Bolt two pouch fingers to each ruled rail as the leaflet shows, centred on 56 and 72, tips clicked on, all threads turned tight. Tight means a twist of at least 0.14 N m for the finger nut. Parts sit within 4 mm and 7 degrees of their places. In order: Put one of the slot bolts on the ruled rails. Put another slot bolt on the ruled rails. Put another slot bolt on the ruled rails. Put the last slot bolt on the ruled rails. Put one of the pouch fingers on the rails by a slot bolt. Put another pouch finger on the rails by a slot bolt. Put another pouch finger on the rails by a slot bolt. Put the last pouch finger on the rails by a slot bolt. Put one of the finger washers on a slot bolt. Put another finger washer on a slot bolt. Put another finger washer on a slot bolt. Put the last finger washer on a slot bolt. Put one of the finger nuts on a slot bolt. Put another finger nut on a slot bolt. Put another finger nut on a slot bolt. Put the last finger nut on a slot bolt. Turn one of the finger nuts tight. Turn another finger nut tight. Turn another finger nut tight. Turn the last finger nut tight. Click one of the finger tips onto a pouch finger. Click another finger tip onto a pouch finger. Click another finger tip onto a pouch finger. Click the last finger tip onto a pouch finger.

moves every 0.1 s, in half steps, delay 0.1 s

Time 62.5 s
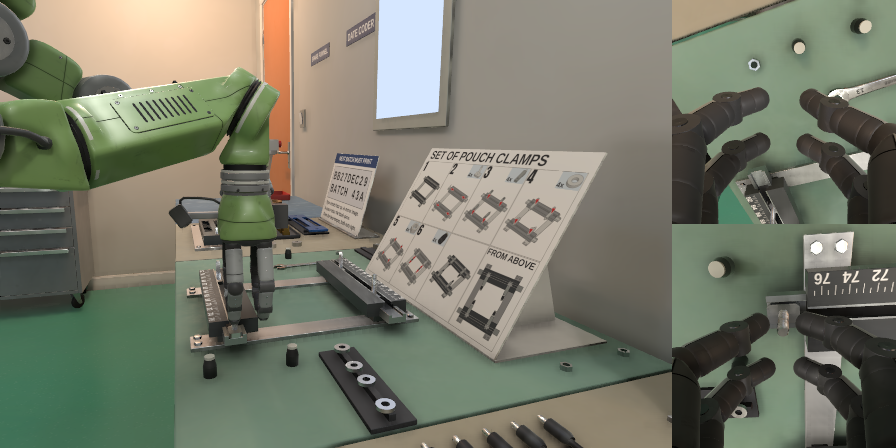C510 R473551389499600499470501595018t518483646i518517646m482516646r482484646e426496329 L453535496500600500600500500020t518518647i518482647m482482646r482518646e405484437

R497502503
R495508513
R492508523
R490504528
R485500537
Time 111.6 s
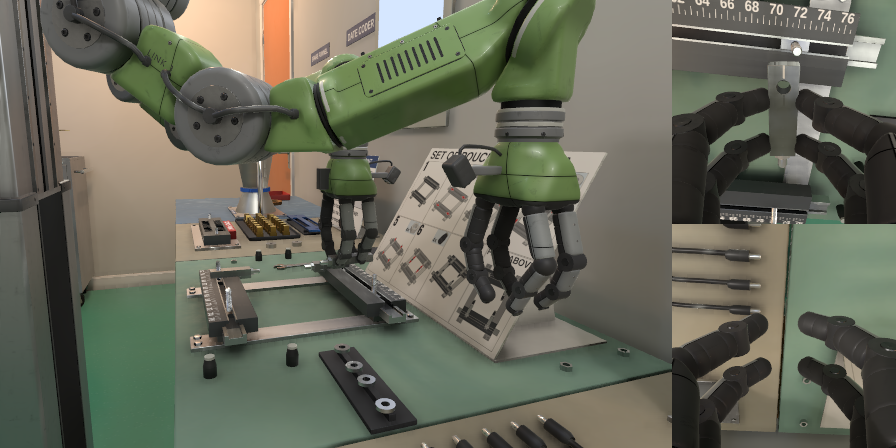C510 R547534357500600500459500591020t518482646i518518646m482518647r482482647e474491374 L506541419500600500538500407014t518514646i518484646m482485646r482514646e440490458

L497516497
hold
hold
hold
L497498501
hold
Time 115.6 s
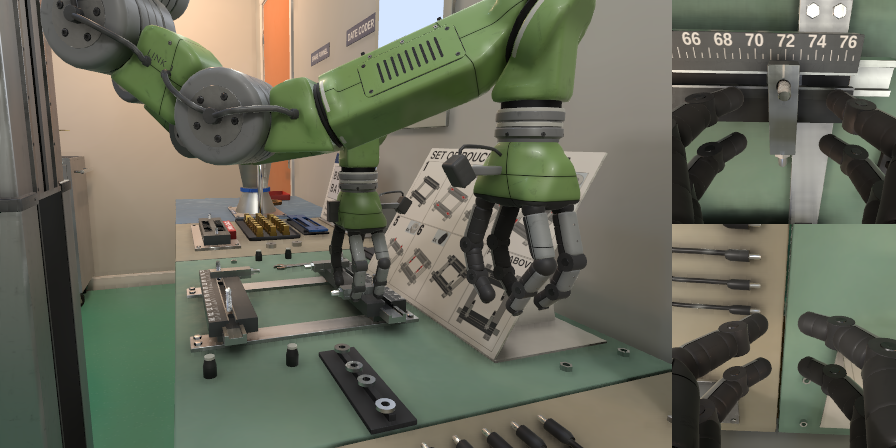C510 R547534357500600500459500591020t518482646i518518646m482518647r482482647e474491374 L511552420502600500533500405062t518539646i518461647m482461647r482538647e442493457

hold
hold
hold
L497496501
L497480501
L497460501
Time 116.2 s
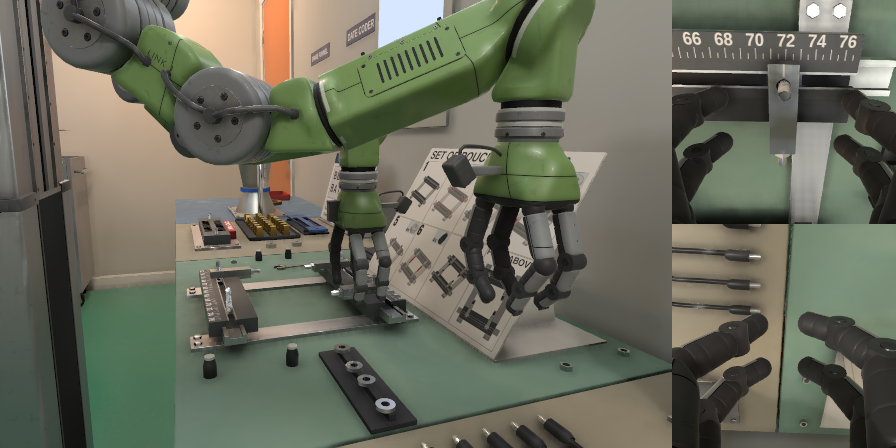C510 R547534357500600500459500591020t518482646i518518646m482518647r482482647e474491374 L511552420502600500533500405077t518547646i518454647m482453647r482547647e442493457

L498438506500494500500
L497430516500486500500
L494450536500462500500
L491480556500440500500
L491500567499430502500
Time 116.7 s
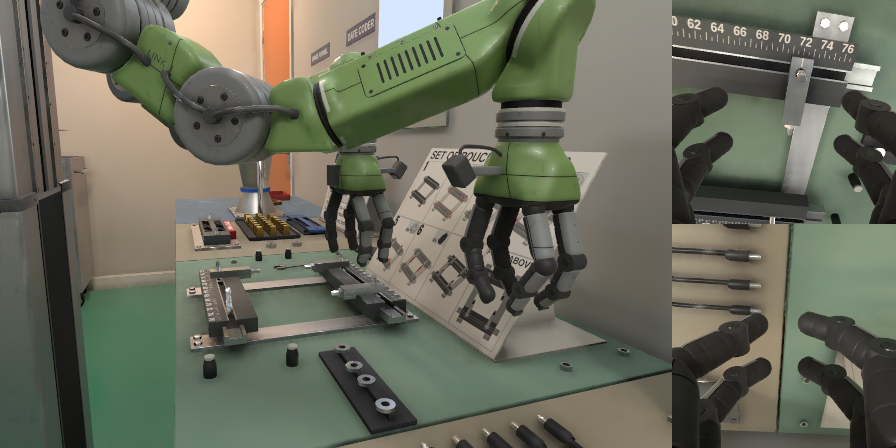C510 R547534357500600500459500591020t518482646i518518646m482518647r482482647e474491374 L510539425502600500550499413077t518547646i518453647m482453647r482547647e441489459

L492504569499428502500
L494504570499428502500
L495504568500428500500
L496504571500428500500
L496502573500428500500
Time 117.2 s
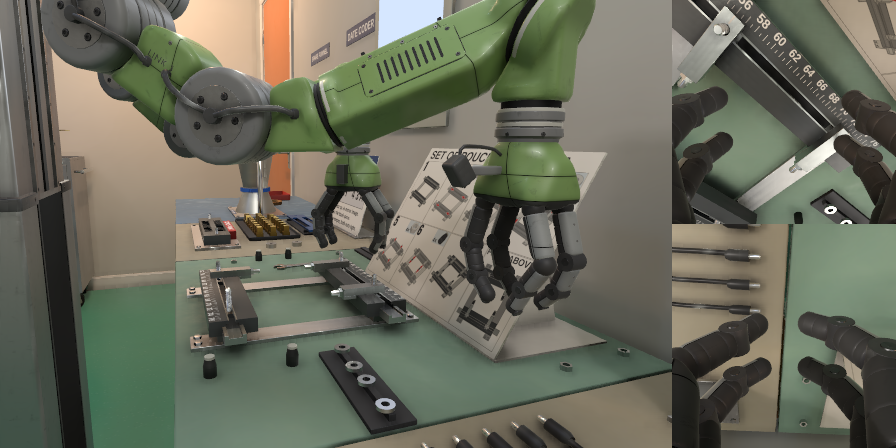C510 R547534357500600500459500591020t518482646i518518646m482518647r482482647e474491374 L509540443502600500592498462077t518547646i518453647m482453647r482547647e437493465

L497502573500428500500
L497502573500428500500e492502516
L496504577499428502500
L495504579499428502500
L495504579502428501500
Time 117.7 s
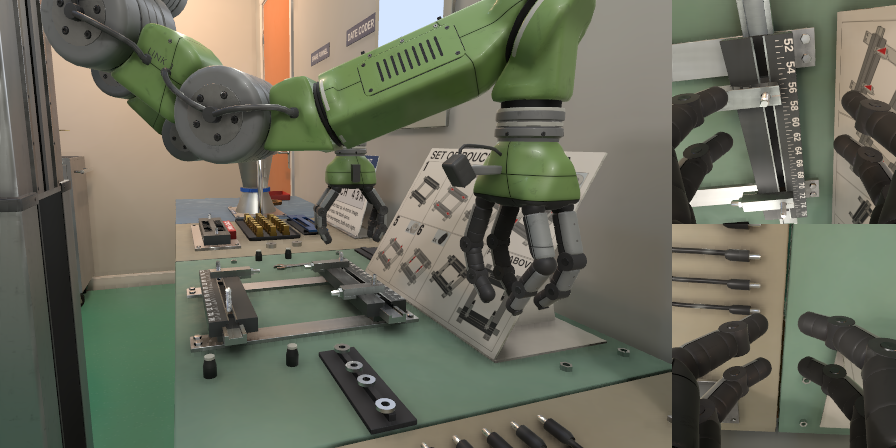C510 R547534357500600500459500591020t518482646i518518646m482518647r482482647e474491374 L509541463501600499596499527077t518547646i518453647m482453647r482547647e433495470

L495502579502430501500
L495504581500430500500
L494504583500428500500
L493504585502428501500
L492502584502428501500
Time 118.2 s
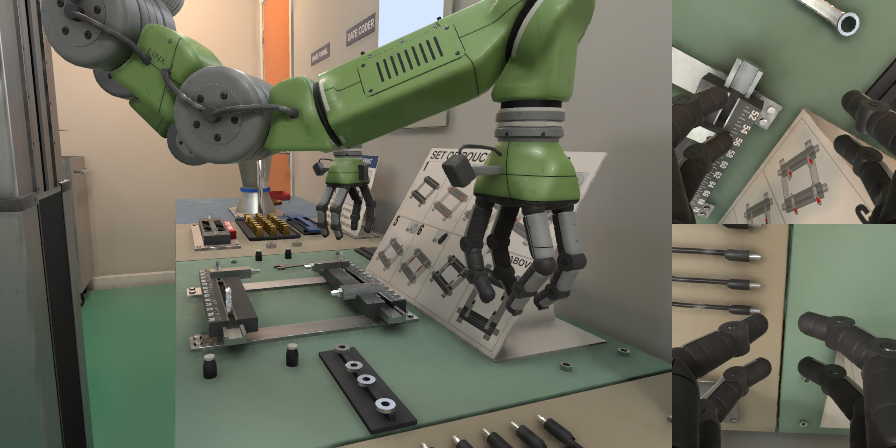C510 R547534357500600500459500591020t518482646i518518646m482518647r482482647e474491374 L508542484501600499560500580077t518547646i518453647m482453647r482547647e433497475

L490502583500428500500
L489502585500430500500
L488502587502430501500
L490504583502430501500
L508510573500432500500
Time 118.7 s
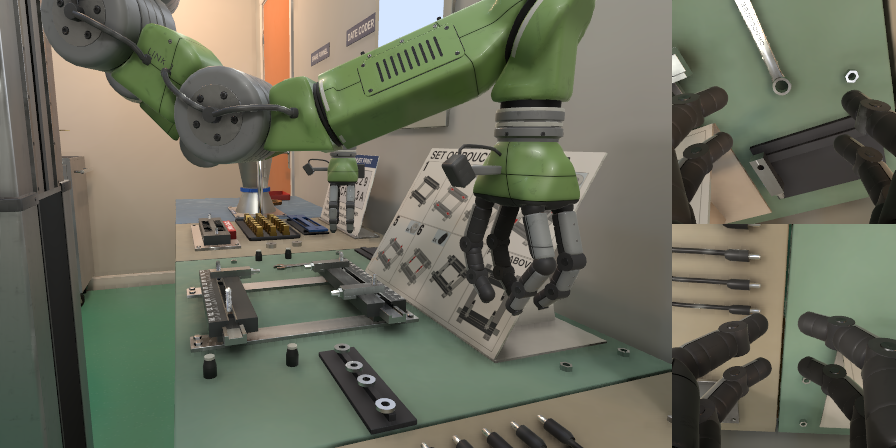C510 R547534357500600500459500591020t518482646i518518646m482518647r482482647e474491374 L506543504500600500505500600077t518547646i518453647m482453647r482547647e435498480

L534516554500440500500
L569524516502462501500
L595530478
L605530461
L598526458
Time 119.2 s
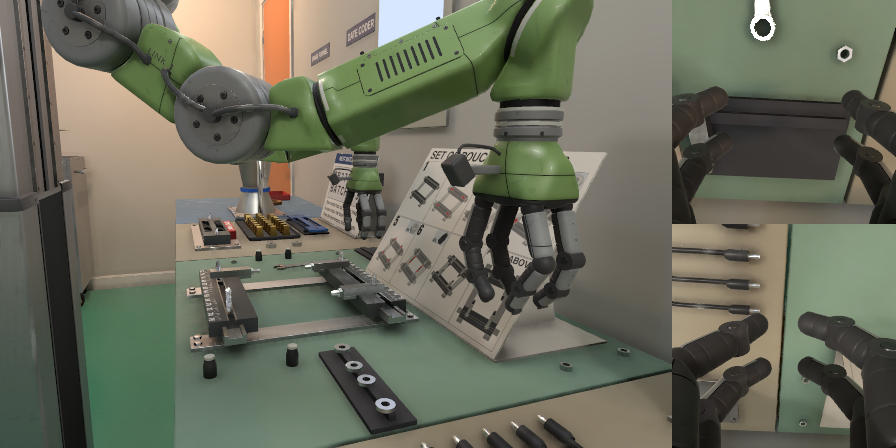C510 R547534358500600500459500591020t518482646i518518646m482518647r482482647e474491374 L518548513499600500464500593077t518547646i518453647m482453647r482547647e448497486

L576520465
L551514476
L526506488
hold
hold
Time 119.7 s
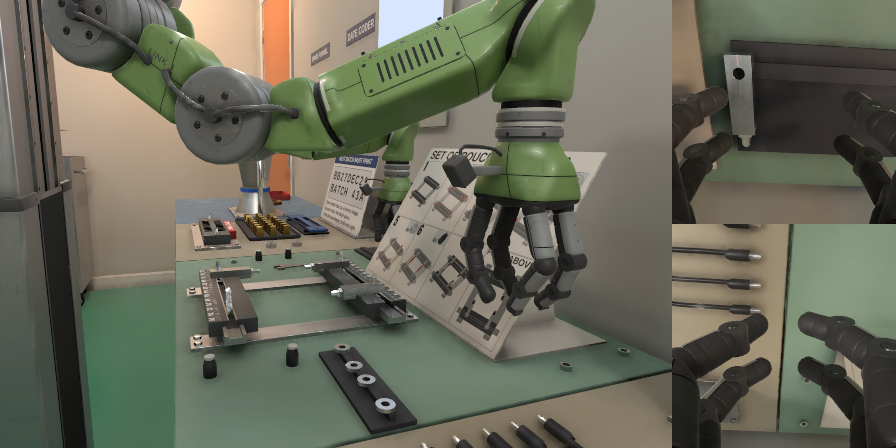C510 R547534357500600500459500591020t518482646i518518646m482518647r482482647e474491374 L536553506499600500464500593077t518547646i518453647m482453647r482547647e462491486

hold
hold
L501510492e503512497
L503520486
L502524488
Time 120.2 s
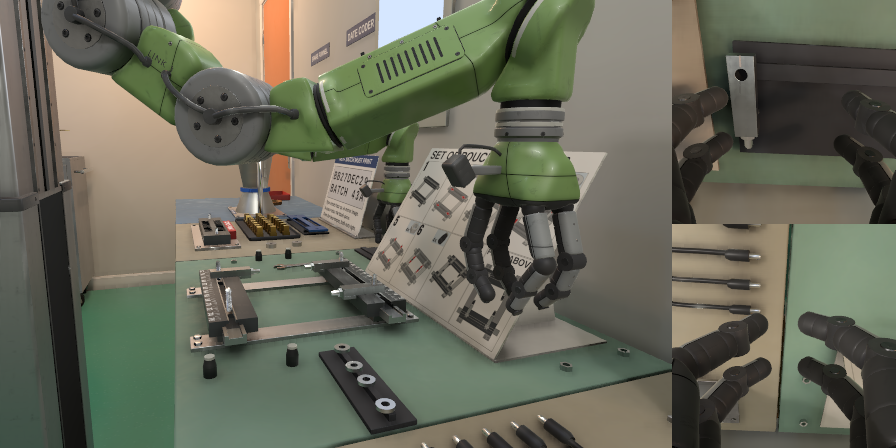C510 R547534357500600500459500591020t518482646i518518646m482518647r482482647e474492374 L536555505500600500464500593077t518547646i518453647m482453647r482547647e462492486

L500518494
L496518499
L497512501
L494506511
L491500518
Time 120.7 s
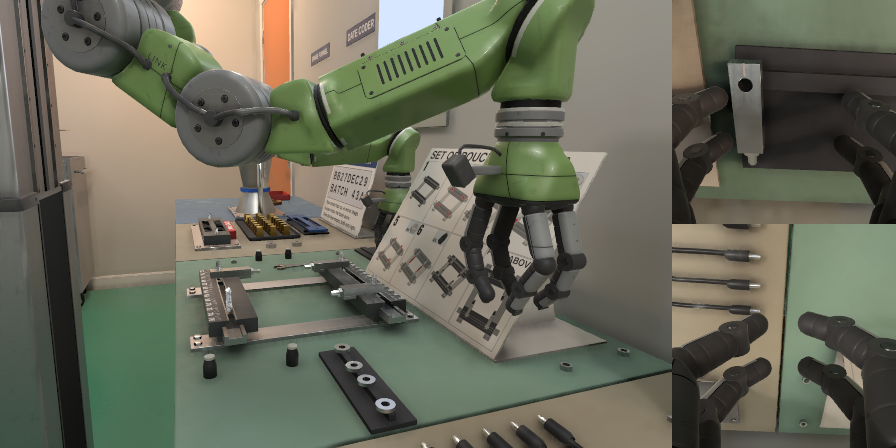C510 R547534357500600500459500591020t518482646i518518646m482518647r482482647e474492373 L537560504500600500464500593077t518547646i518453647m482453647r482547647e462493485

L489498524
L488498523
L488498523
L489498519
L493500514
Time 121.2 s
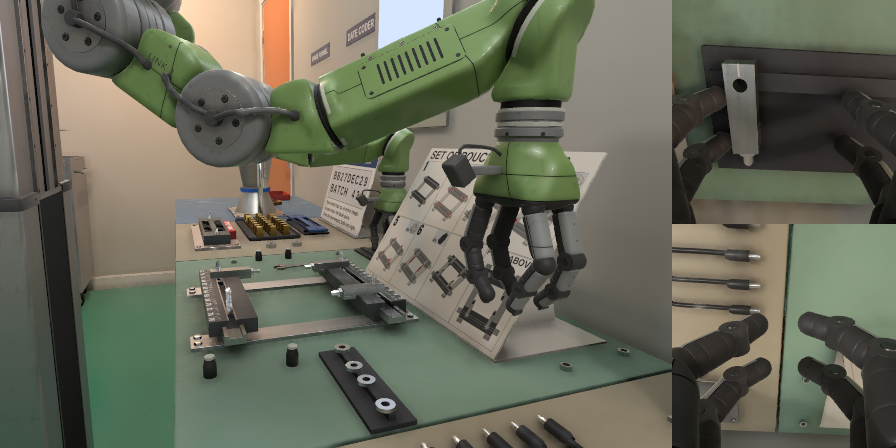C510 R547534357500600500459500591020t518482646i518518646m482518647r482482647e474492373 L535560510500600500464500593078t518547646i518453647m482453647r482547647e461494487

hold
hold
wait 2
L499498496500498500500t500494500i500505500m500506500r500494500
L501498492t500488500i500511500m500511500r500489500
L501498490t500488500i500512500m500512500r500488500
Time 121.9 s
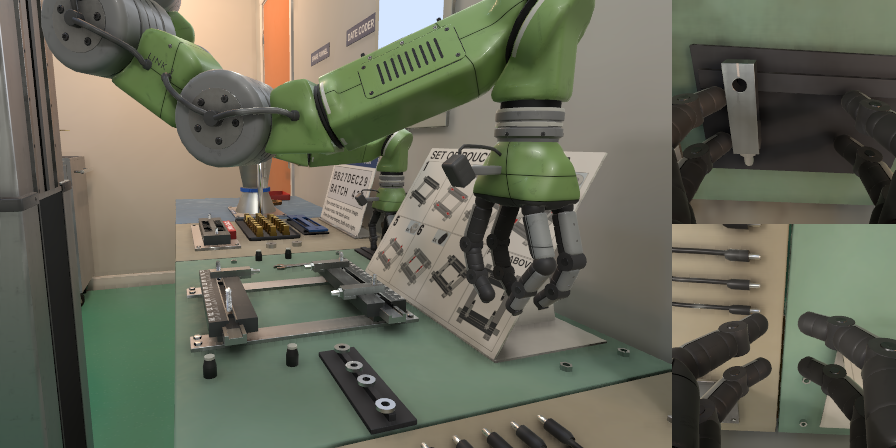C510 R547534357500600500459500591020t518482646i518518646m482518647r482482647e474492373 L534560511500600500464500593076t518546646i518454647m482454647r482546647e461494488

L501500492t500488500i500512500m500512500r500488500
L501500492t500488500i500512500m500512500r500488500
L501500492t500488500i500512500m500512500r500488500
L501500492t500495500i500512500m500511500r500489500
L501500492t500495500i500505500m500505500r500495500
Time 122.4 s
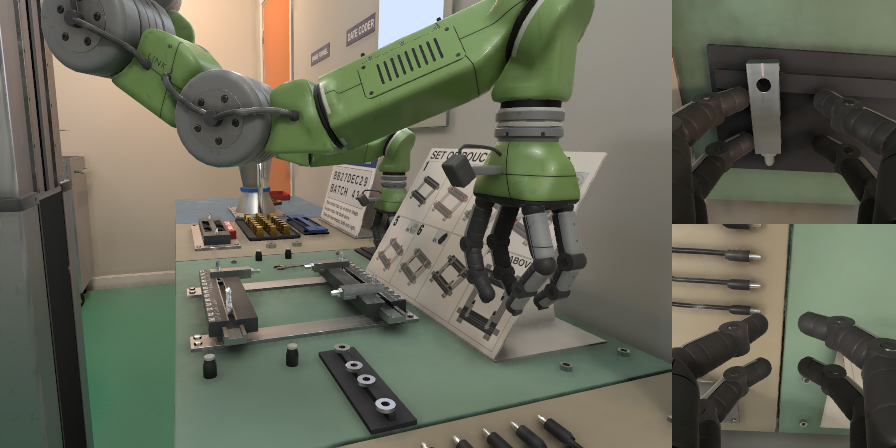C510 R547534357500600500459500591020t518482646i518518646m482518647r482482647e474492373 L535560509500600500464500593043t518528647i518469647m482470647r482530647e461494487

L501500490i500505500m500504500r500496500
L501500490t500494499i500507498m500507498r500492498
L501498490t500487495i500517494m500518493r500481493
L501498492t500501500i500500501m500500501r500501500
L501498492m500495502
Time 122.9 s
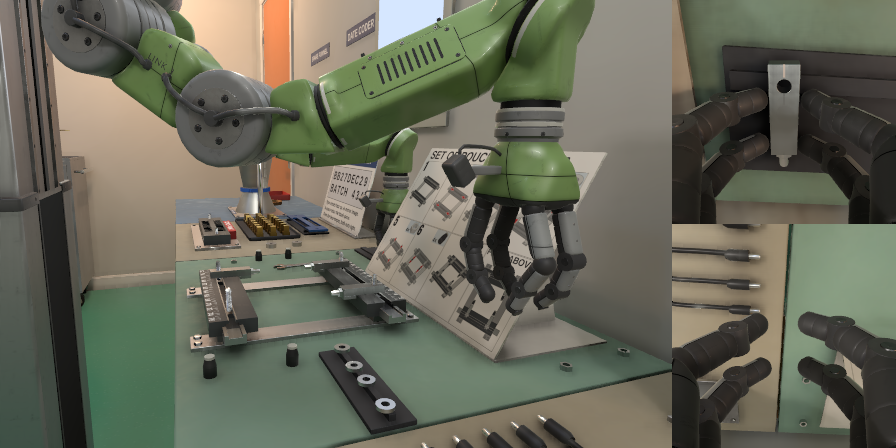C510 R547534357500600500459500591020t518482646i518518646m482518647r482482647e474492373 L536560506500600500464500593018t518517645i518483645m482483645r482516645e462494486

L501498492t500506502i500494502r500506502
Lt500502501i500496501
Lm500499500r500501500
hold
hold
hold
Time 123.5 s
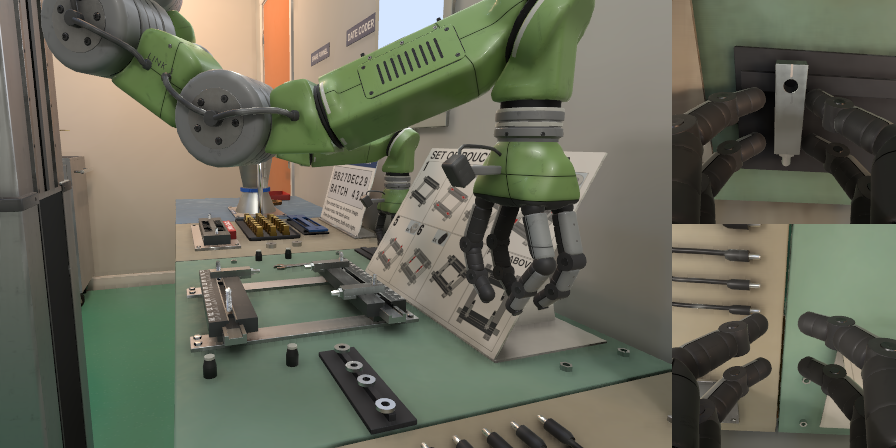C510 R547534357500600500459500591020t518482646i518518646m482518647r482482647e474492373 L537560504500600500464500593026t518521647i518479647m482479647r482521646e462494485

L497498503
L496498505
hold
hold
L497500501
Li500501500
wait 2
Lt500495500i500506500m500505500r500496500
hold
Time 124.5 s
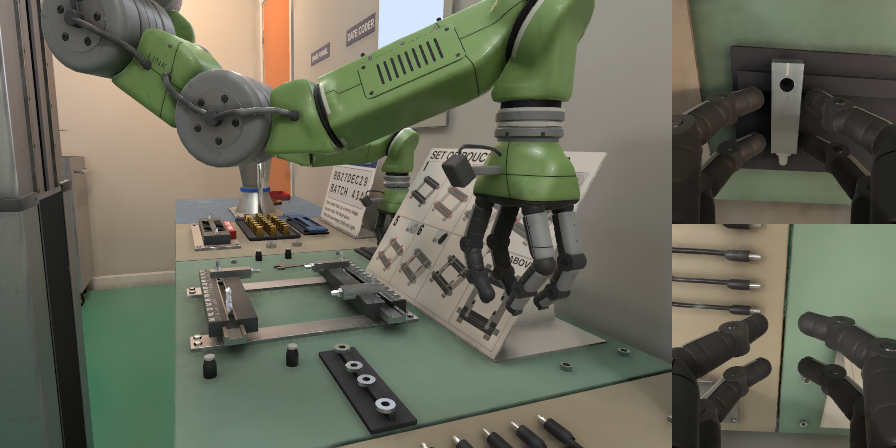C510 R547534357500600500459500591020t518482646i518518646m482518647r482482647e474492373 L537559505500600500464500593027t518521647i518478647m482479647r482521646e462494485

Lt500494500i500506500m500505500r500496500
Lt500494500i500506500m500505500r500495500
Lt500499500i500501500m500505500
Lt500495498i500507497m500506498r500495498
Lt500487494i500520492m500518492r500483493
Lt500479490i500530485m500529485r500472486
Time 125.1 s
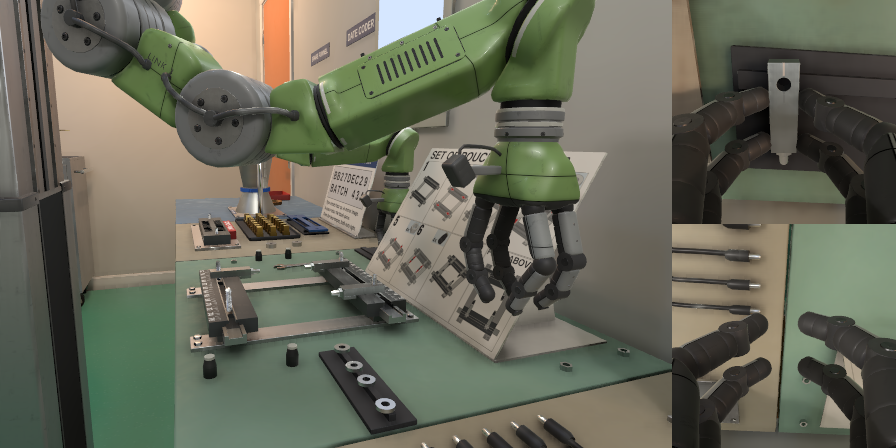C510 R547534357500600500459500591020t518482646i518518646m482518647r482482647e474492373 L537559505500600500464500593018t518516647i518483648m482484648r482517647e462494485

Lt500477488i500533482m500531482r500469483
Lm500531483r500470484
L496482501i500532483
L489456500
L465436503
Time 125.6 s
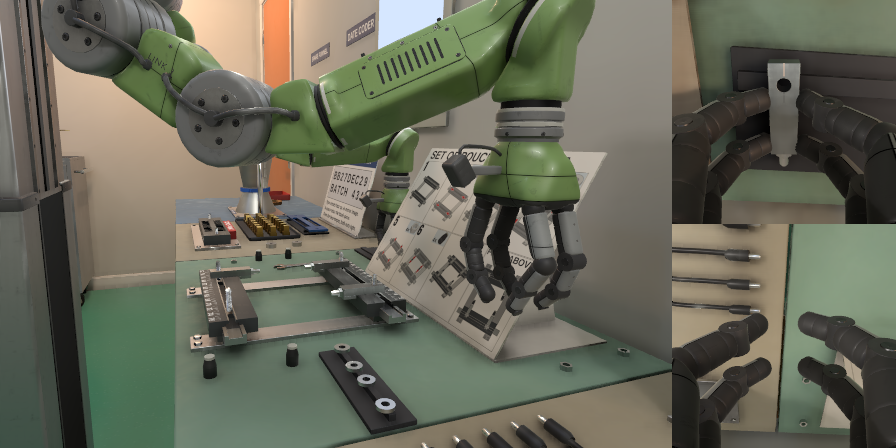C510 R547534357500600500459500591020t518482646i518518646m482518647r482482647e474492373 L536559505500600500464500593014t518514646i518485646m482486646r482515646e461494485

L424434505
L390438506
L379442506
L415452495
L476472477
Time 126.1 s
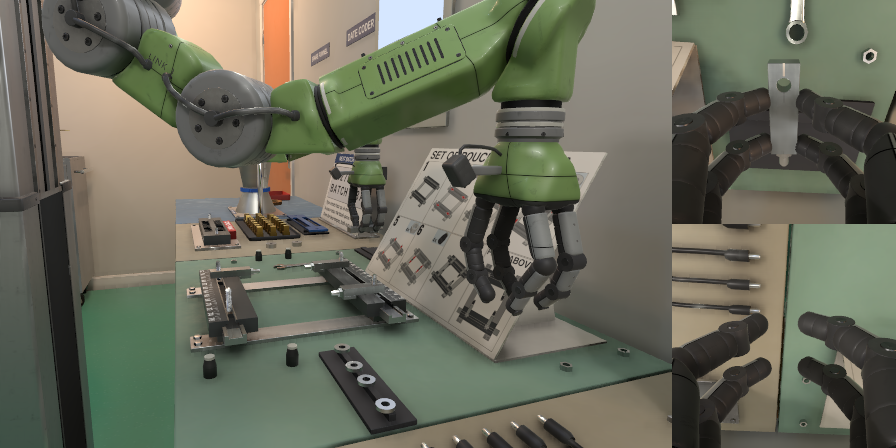C510 R547534357500600500459500591020t518482646i518518646m482518647r482482647e474492373 L517543506501600500464500593014t518514646i518485646m482486646r482515646e445499483

L527490467
L545500467
L536502477
L514500490
L499498497
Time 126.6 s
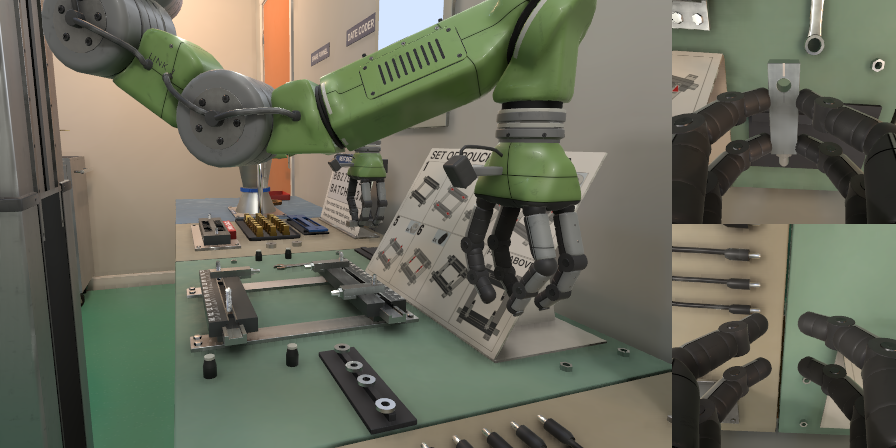C510 R547534357500600500459500591020t518482646i518518646m482518647r482482647e474492373 L520540500500600500464500593014t518514646i518485646m482486646r482515646e447497481

hold
hold
hold
hold
L501500503
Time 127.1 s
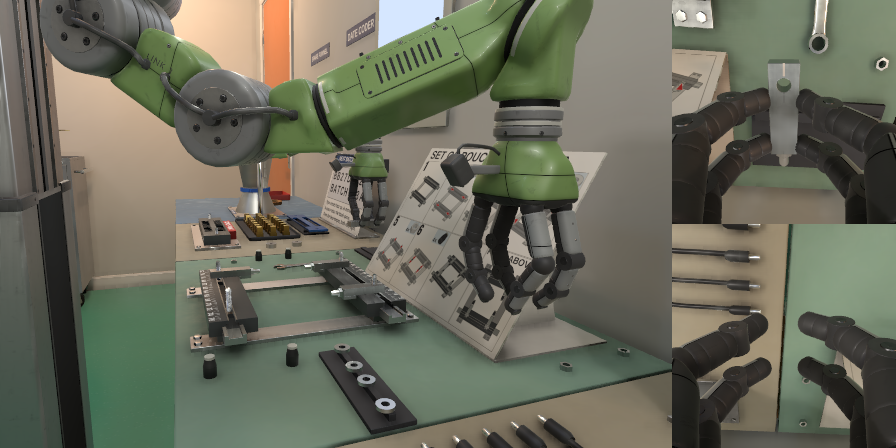C510 R546534357500600500459500591020t518482646i518518646m482518647r482482647e474492373 L520540499500600500464500593014t518514646i518485646m482486646r482515646e448497481

hold
hold
hold
B497499500
L498498499 B486495500
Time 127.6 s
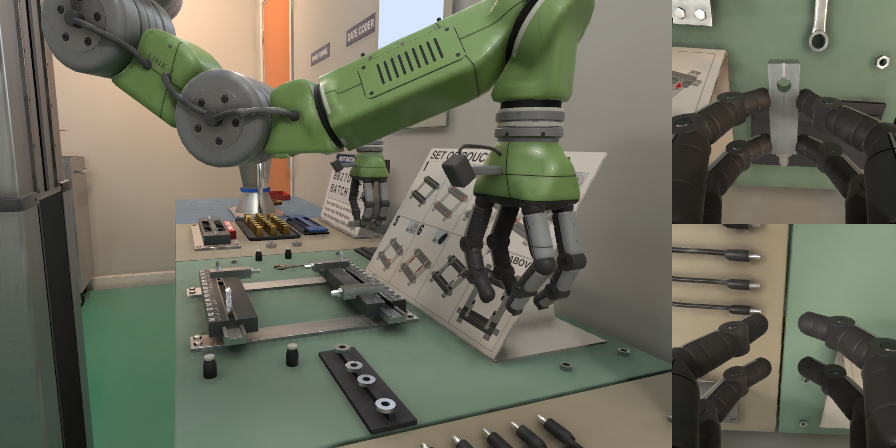C510 R547534357500600500459500591020t518482646i518518646m482518647r482482647e474492373 L520540499500600500464500593014t518514646i518485646m482486646r482515646e448497481

B471491500
B457486500
B448483500
B445482500
B447483500
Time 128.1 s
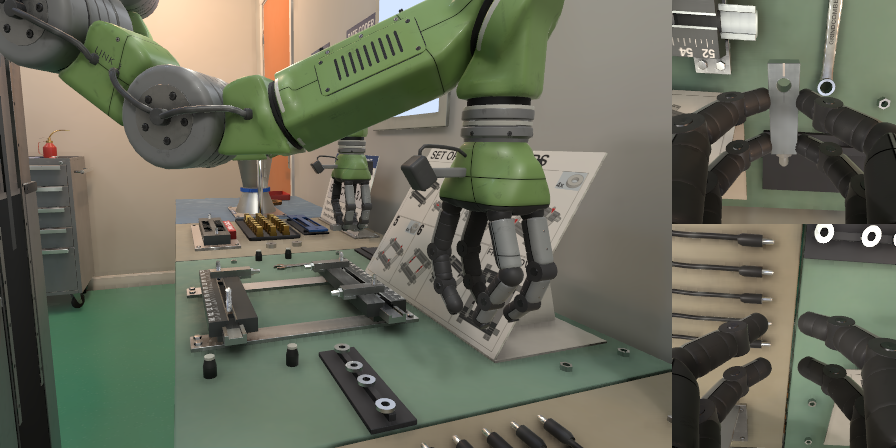C510 R536534350500600500459500591020t518482646i518518646m482518647r482482647e460492363 L510540492500600500464500593014t518514646i518485646m482486646r482515646e434497471

B455485500
B467489500
B482494500
hold
hold
